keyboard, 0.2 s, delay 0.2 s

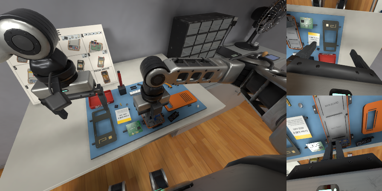R 27 359 218, 0 100 0, 92 0 40, 11. L -179 265 182, 0 100 0, -97 0 -26, 110. Base. Head -15 47. Camera 405, 0 74 68, 100 0 0

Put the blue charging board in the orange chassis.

R> f6 x3
